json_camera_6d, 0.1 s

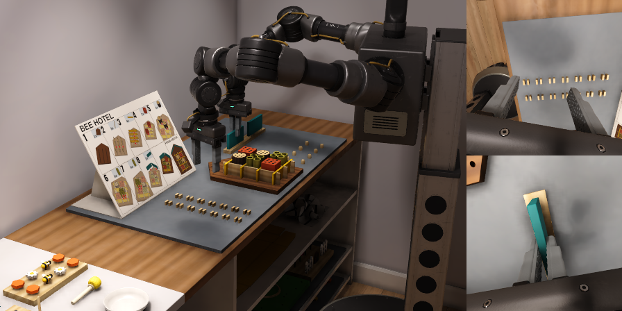R 8 -85 2565, 0 93 37, -88 -17 43, 9. L -75 23 1920, 0 93 37, -70 -26 66, 68. Base. Camera 1681, 0 -93 -36
{"right": {"position": [0.008, -0.085, 2.565], "rotation": [-0.467, 0.325, -0.822, -0.884, -0.174, 0.434], "gripper": 0.009}, "left": {"position": [-0.075, 0.023, 1.920], "rotation": [-0.713, 0.254, -0.653, -0.701, -0.264, 0.662], "gripper": 0.068}, "base": [0.000, 0.000, 0.000]}

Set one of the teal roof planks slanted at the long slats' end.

{"right": {"position": [0.007, -0.104, 2.553], "rotation": [-0.467, 0.325, -0.822, -0.884, -0.174, 0.434], "gripper": 0.000}, "left": {"position": [-0.075, 0.023, 1.920], "rotation": [-0.713, 0.255, -0.653, -0.701, -0.266, 0.662], "gripper": 0.068}, "base": [0.000, 0.000, 0.001]}
